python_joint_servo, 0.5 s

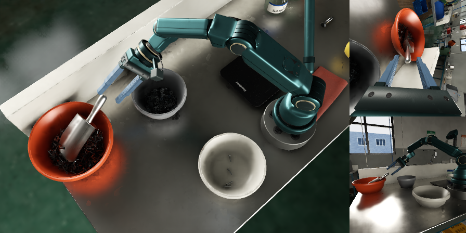R joints 15 48 61 59 48 29, 498 2 135, 65 49 -58, 66 0 75, 49. Camera 263 419 936, 7 -41 -91, -100 -9 -3
arm.servo_j([0.255, 0.830, 1.066, 1.029, 0.840, 0.510])
arm.gripper.move(0.049)

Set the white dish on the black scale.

arm.servo_j([0.046, 0.657, 1.181, 0.588, 1.156, 1.362])
